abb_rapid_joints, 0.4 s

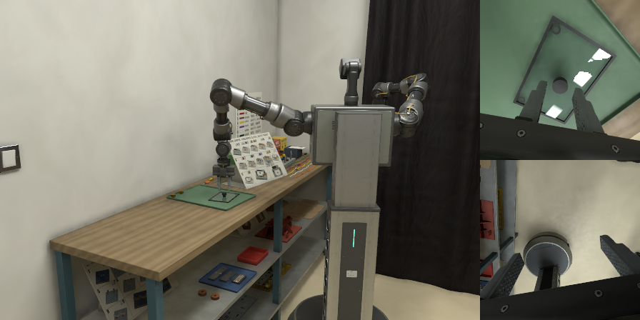R joints 123 28 -122 90 -75 29 148, 568 -273 256, 0 0 -100, 0 -100 0, 110. L joints 28 121 -89 126 -28 -4 -88, 104 606 53, 0 0 -100, 0 -100 0, 38. Torso joints 760. Base. Camera -1847 371 612, 98 8 -20, 8 -100 0
T_ROB_R: MoveAbsJ [122.9,27.9,-121.6,90.1,-75.2,28.6,147.9], vmax, fine, tool0;
T_ROB_R: g_MoveTo 110.0;
T_ROB_L: MoveAbsJ [28.0,121.1,-89.4,125.9,-28.3,-4.0,-87.7], vmax, fine, tool0;
T_ROB_L: g_MoveTo 38.0;
Set_torso [759.5];
Set_base [0.0,0.0,0.0];

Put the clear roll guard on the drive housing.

T_ROB_L: MoveAbsJ [27.7,117.7,-92.1,124.2,-25.7,-6.1,-98.4], vmax, fine, tool0;
Set_base [-0.2,0.0,0.0];
